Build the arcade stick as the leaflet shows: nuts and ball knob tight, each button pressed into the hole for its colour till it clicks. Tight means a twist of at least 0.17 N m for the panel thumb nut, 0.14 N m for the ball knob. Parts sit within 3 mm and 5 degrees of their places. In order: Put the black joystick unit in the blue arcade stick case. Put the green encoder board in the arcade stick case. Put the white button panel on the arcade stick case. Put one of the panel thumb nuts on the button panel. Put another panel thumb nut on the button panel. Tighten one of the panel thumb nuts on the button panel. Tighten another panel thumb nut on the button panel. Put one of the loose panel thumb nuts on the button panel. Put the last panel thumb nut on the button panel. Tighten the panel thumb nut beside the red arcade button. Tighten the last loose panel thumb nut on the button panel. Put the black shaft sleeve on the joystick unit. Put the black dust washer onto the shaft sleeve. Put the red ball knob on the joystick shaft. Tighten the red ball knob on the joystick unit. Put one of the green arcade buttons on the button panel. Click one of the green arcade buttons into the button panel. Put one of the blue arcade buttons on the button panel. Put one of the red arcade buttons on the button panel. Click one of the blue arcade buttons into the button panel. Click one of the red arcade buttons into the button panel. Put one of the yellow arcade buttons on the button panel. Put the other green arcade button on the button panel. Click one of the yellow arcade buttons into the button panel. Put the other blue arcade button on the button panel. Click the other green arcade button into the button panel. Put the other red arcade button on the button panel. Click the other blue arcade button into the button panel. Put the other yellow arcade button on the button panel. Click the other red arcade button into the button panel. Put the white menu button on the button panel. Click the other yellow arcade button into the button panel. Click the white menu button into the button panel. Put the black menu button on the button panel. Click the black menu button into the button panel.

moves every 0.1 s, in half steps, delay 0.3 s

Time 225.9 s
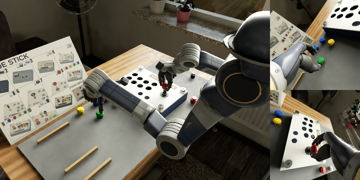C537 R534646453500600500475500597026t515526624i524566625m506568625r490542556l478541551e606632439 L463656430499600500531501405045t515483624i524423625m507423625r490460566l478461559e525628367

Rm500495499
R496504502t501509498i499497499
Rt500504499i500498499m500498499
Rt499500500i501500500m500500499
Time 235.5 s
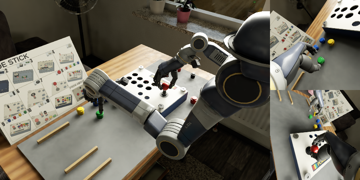C537 R534647452500600499401500511025t515527624i524566625m507568625r490540559l479540554e618634434 L463656429500600501531501405045t515483624i524423625m507423625r490460566l478461559e525629367

R496504500500602500500t501515496r499501499
R496504500502606498500t501514496m500490497
R496504500502598498500t501510498i499497499m500493498r500501499
R496504500500558498500t500503500i500499500m500498500r501500500
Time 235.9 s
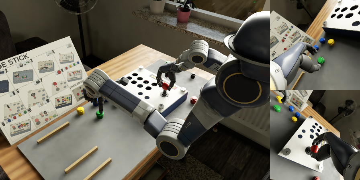C537 R534647453500600499437500578026t515527624i524566625m506568625r490541557l478542551e617634433 L463656429500600500531501405045t515483624i524423625m507423625r490460566l478461559e525629367

R496504500500512498500t500499500i500501500m500501500
R498506502500460498500t500498500i500502500m500502500r500499501
R498506502498422500500t500497500i500504500m500503500
R498504502498408500500t500496500i500504500m500504500l500500501
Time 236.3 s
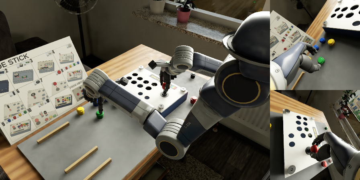C537 R533647453500600500488500599028t515525625i524567625m506569626r491542557l478542551e603631440 L463656429500600501531501405045t515483624i524423625m507423625r490460566l478461559e525629367

R496502502500404500500t500495500i500506500m500504500r500500502l501498503
R494502501502404500500i500505500r500501505l501497503
R494502503502406502500i500502500r500499505l501497504
R494504503500406502500r500500503l500499505
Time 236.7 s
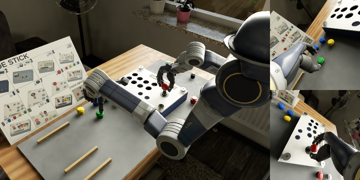C537 R534647453501600499444501583034t515522625i524571625m506572626r490541557l478542551e614633436 L463656429500600501531501405045t515483624i524423625m507423625r490460566l478461559e525629367

R494504503500406502500r499500502
R494504503498406502500r500500502l500501503
R496504502498406500500t500506500i500495500m500494500r500500503
R496504502500406500500e487492542
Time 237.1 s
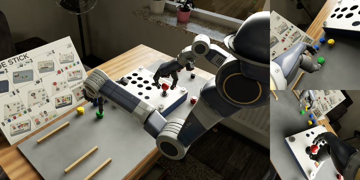C537 R534647452501600500403501526041t515519625i524575625m506575626r491540562l479538556e619634432 L463656429500600501531501405045t515483624i524423625m507423625r490460566l478461559e525629367

R496504502500406500500t500506500i500495500m500494500
R496506502498406500500t500502500i500495500m500496499
R496506502498414500500t500506499i499498500m500496499
R494506503500450500500t500518495i499493498m500492497r500500498l500500498
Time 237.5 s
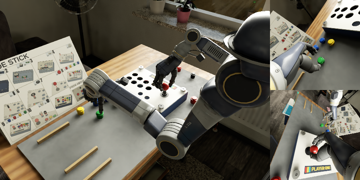C537 R534647452500600501410501457033t515523625i524571625m506570626r490540565l479539559e613632443 L463656429500600501531501405045t515483624i524423625m507423625r490460566l478461559e525629367

R494506503500496500500t501529490i498489496m500487494r500500497
R496506500500548498500t501527491l501500497
R498506502500590498500m500485494r500500497
R497504504500606500500t501525492i499491498r500500497l501501498
